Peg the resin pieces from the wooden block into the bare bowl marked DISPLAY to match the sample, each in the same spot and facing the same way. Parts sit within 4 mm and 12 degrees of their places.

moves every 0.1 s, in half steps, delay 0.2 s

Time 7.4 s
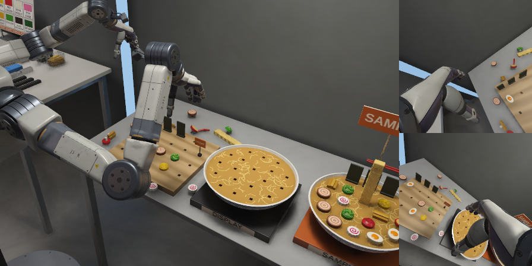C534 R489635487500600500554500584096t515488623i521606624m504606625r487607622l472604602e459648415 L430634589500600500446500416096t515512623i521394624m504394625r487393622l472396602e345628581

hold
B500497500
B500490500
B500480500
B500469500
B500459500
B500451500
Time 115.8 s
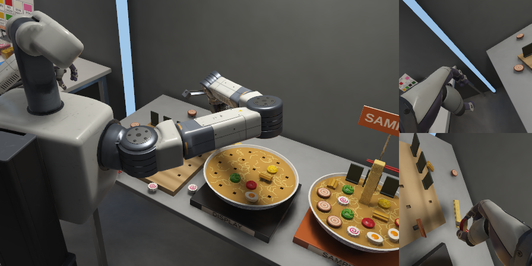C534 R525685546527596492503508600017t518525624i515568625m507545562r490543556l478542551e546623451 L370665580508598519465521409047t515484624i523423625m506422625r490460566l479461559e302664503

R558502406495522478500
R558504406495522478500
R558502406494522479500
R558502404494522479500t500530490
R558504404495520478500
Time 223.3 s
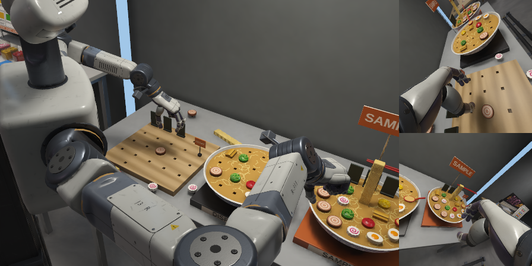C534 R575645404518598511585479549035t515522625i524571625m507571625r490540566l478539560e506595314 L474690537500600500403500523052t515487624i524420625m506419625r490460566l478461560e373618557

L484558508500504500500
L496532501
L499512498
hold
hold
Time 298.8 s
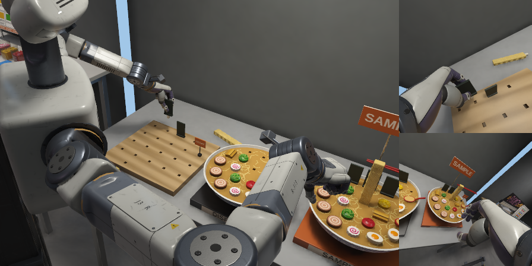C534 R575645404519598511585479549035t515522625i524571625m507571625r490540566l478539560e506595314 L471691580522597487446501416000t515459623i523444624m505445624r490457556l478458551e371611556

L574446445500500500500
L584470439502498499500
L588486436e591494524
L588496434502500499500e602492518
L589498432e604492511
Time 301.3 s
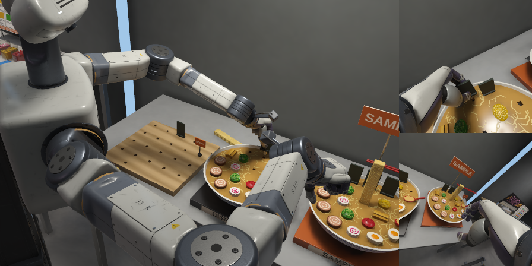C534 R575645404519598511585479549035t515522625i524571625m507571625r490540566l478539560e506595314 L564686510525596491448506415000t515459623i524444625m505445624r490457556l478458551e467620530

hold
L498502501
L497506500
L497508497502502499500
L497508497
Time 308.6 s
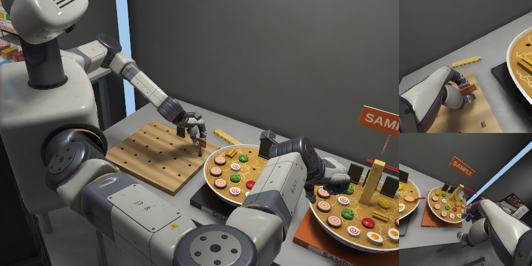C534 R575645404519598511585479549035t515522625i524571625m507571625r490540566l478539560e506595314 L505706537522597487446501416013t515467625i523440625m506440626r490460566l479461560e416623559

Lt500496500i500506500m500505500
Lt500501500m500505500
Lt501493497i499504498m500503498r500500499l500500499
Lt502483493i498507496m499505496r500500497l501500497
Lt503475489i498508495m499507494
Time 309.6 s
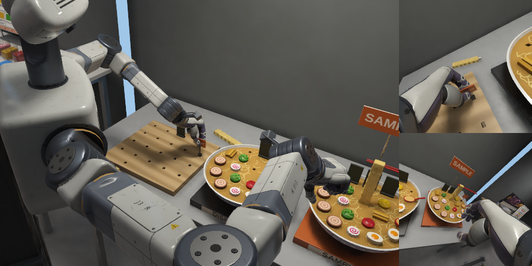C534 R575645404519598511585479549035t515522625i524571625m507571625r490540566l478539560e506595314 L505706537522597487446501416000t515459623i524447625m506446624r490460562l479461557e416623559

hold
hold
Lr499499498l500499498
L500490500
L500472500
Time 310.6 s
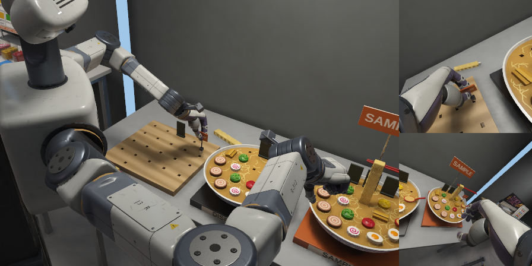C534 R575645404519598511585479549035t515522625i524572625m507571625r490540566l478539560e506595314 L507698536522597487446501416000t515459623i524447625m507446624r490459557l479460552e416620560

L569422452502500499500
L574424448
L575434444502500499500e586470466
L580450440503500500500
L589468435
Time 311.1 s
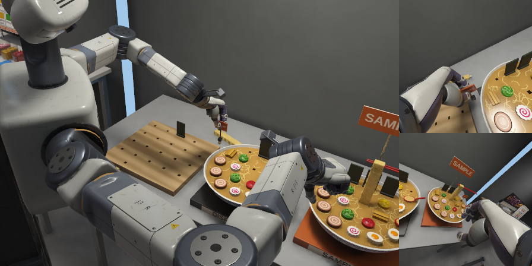C534 R575645404519598510585479549035t515522625i524571625m507571625r490540566l478539560e506595314 L525676522523596487446502416000t515459623i524447625m507446624r490458556l478459551e432613556

L594486431503498497500
L592496433e592500433
L592500433
L594500431503500497500
L591504431
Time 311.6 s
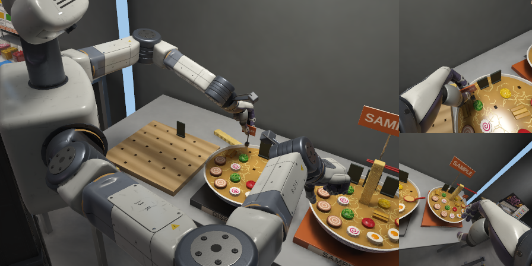C534 R575645404518598510585479549035t515522625i524572625m507571625r490540566l478539560e506595314 L548670505524597490447504415000t515459623i524447625m507446624r490458556l478459551e456610542

L592506433e569514405
L591510434503500497500e563512397
L588512436e558516391
L568522450e542526406
L537534473e520538445
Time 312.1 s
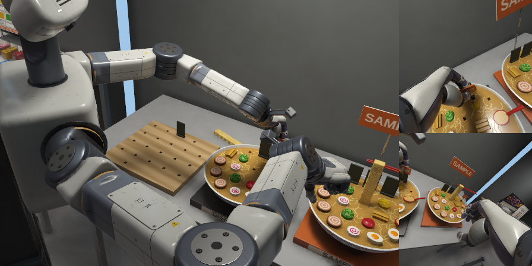C534 R575644404519598510585479549035t515522625i524572625m507571625r490540566l478539560e506594314 L570671489524597491447505415000t515459623i524447625m507446624r490458556l478459551e476613517

L512534493e504532479
Le499522496
hold
hold
hold
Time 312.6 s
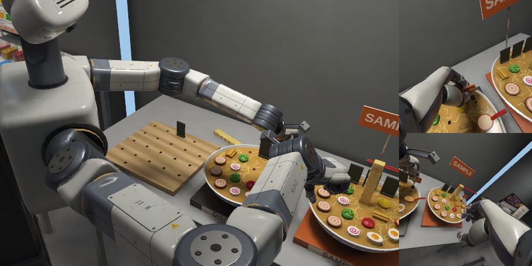C534 R575644404519598511585479549035t515522625i524572625m507571625r490540566l478539560e506595314 L580677482525597492447506415000t515459623i524447625m507446624r490458556l478459551e481620504

L500502500
L500504503499498498500
L498508501497498500500e498512501
L500508500e499516498
L499510498498498501500e497518497
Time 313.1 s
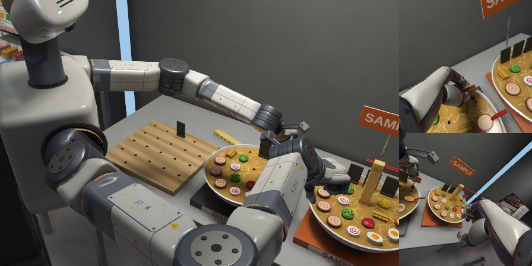C534 R575645404518598511585479549035t515522625i524571625m507571625r490540566l478539560e506595314 L580678482526596492448506415000t515459623i524447625m507446624r490458556l478459551e481620504

L499508498e496516498
L497510500497500500500e498512501
L498508501497500500500e500502503
L498508501e503500500
L500506500e502502499
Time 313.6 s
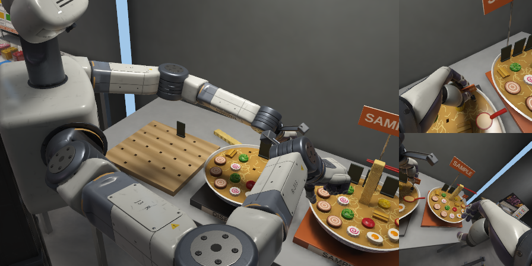C534 R575645404519598511585479549035t515522625i524572625m507571625r490540566l478539560e506594314 L579680482525596490449504414000t515459623i524447625m507446624r490458556l478459551e480624504

L502504499e500504497
L502506499
L500508500
L500508500
L500508500i497512495m499509496r500499499l500499500
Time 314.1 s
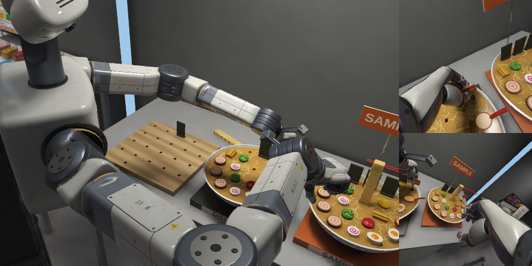C534 R575645404519598511585479549035t515522625i524571625m507571625r490540566l478539560e506595314 L579682482525596489449504414000t515459623i524447625m507446624r490458556l478459551e480625504

L500508500
L500510500
L500510500
L500510500
hold
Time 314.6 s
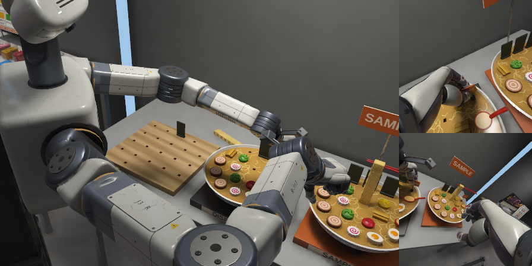C534 R575645404519598511585479549035t515522625i524571625m507571625r490540566l478539560e506595314 L579684482525596490448504414000t515459623i524447625m507446625r490457556l478458551e480626503

hold
Lt502485494i498509496m499507497
Lt501495498i499503499m499502499
Lt500501500i500499500m500499500
Lt500503500i500497500m500497500
Lt500505500i500495500m501495500
Lt500508500i500492500m500493500r500502504l501502503
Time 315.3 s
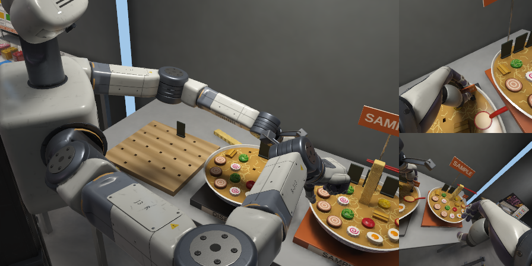C534 R575645404519598511585479549035t515522625i524572625m507571625r490540566l478539560e506595314 L579685482525596490449504414000t515461624i524446626m507445625r490457556l478458551e480627503

L500500500t500506501l500501503
Li500496500m499497501r500502507l500501504
Li500499500r500501505l500501502
Lr500500503l501503504
L500496500r500500502l501502503
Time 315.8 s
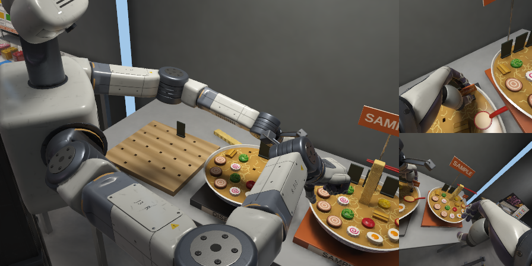C534 R575645404519598511585479549035t515522625i524571625m507571625r490540566l478539560e506595314 L579685482525596489449504414016t515468624i524438625m507438625r490459561l478459554e480627503

L497482503r500500502l501501503
L493466504
L486452509501500502500r500500502
L484444515l500500501
L478438539507500505500e490458542
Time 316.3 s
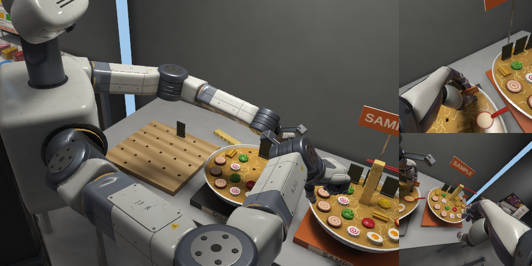C534 R575645404518598511585479549035t515522625i524571625m507571625r490540566l478539560e506595314 L578680483525596490449504414016t515468624i524438625m506438626r490460565l479462558e480625505

L471434560510500510500l500499501
L464434576512500511500
L460438581513500513500
L456448585513500513500
L451458586514500514500e466464556
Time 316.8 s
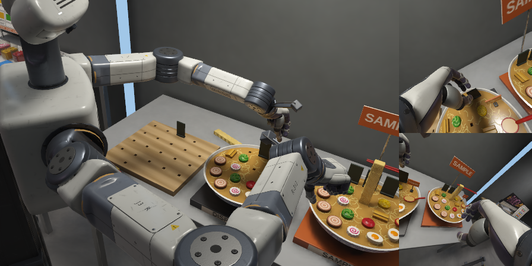C534 R575645404518598511585479549035t515522625i524571625m507571625r490540566l478539560e506595314 L571664497519598497448507415016t515468625i524438625m506438626r490460566l479461559e476616516

L445470588515500516500
L440480588514500517500
L436492586512498518500
L433498586512498518500e449486552
L429504584512500518500e446486551
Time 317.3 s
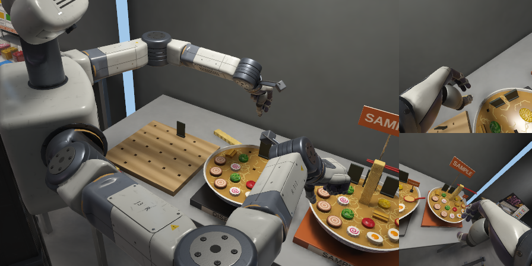C534 R575645404518598511585479549035t515522625i524572625m507571625r490540566l478539560e506595314 L556655520506599509447511416016t515468624i524438625m506438626r490460566l479461560e466608531

L425510579511500517500e447490549
L423518573510498518500
L420526570511498520500
L421530567508498519500
L420536563508498519500
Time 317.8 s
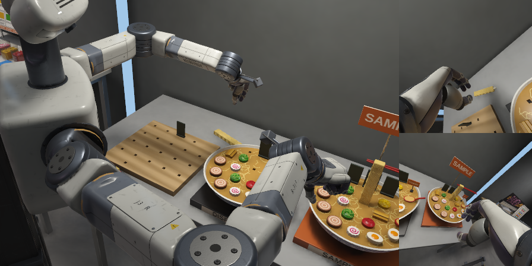C534 R575645404519598511585479549035t515522625i524572625m507571625r490540566l478539560e506595314 L538657539492598519446512416016t515468624i524438625m506438626r490460566l479461560e453606544

L416544558506498521500e447504530
L418548551505498519500
L420554547504498517500
L422564543504500517500
L427572537503500516500
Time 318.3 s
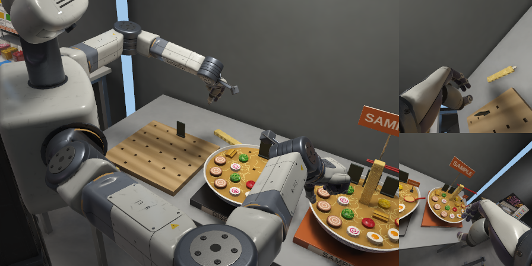C534 R575645404519598511585479549035t515522625i524571625m507571625r490540566l478539560e506595314 L514668557474593525446507416016t515468624i524438625m506438626r490460566l479461560e438608553

L428578532503498516500
L430580531503498516500e469520510
L435578527503498513500
L454566519
L472552513501500504500
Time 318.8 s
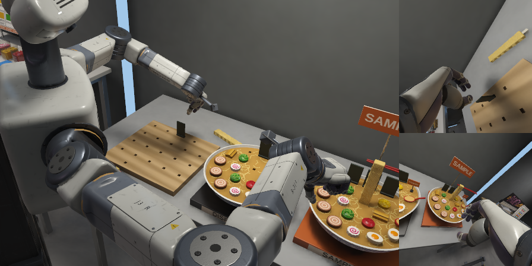C534 R575645404518598511585479549035t515522625i524571625m507571625r490540566l478539560e506595314 L494688566460588527446502416016t515468624i524438625m506438626r490460566l479461560e427614557

L488528507
hold
hold
hold
hold
L497514503t500497499i500502499m500502499
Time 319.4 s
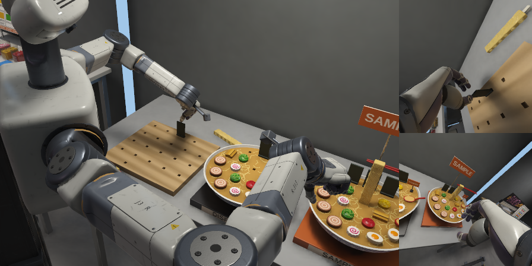C534 R575645404519598511585479549035t515522625i524572625m507571625r490540566l478539560e506595314 L489697568458586528446501416016t515468624i524438625m506438626r490460566l479461560e424618558

L491530505t500492498i499504499m500504498r500500498l500500498
L489536506t500497499i500501499m500502499r499500500l500501500
L491532508499500498500t500495499i499502500m500502499r500500499l500500499
L494528505t500494498i500503499m500503499r500500497l501500497
L493526504l501499497
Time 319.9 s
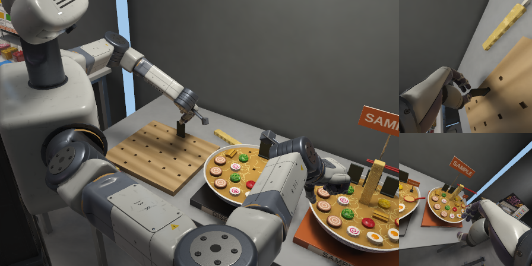C534 R575645404519598511585479549035t515522625i524572625m507571625r490540566l478539560e506595314 L487702569458586528446501416008t515463623i523440624m506441624r490460565l479461559e424620558

L493524504t500505502i501498501m500498502r500500502l500500502
L494522505t500508503r500500502l500500502
L495516504t500509503m500496502
Lt500504500m500499500r500500501l500500501
Lt500500499
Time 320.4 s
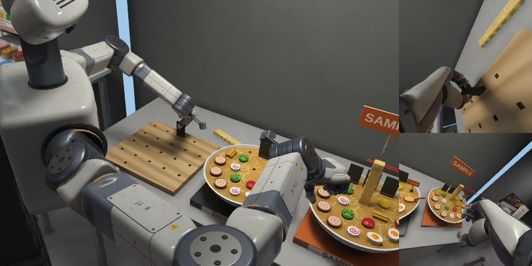C534 R575645404519598511585479549035t515522625i524572625m507571625r490540566l478539560e506595314 L486708570458587527446501416009t515464624i524440625m507441625r490460565l479461559e423623558

Lt500499499
hold
Lt500496500i500505500m500505500
hold
Li500506500m500505500
Lt500496501i499506500m500506500
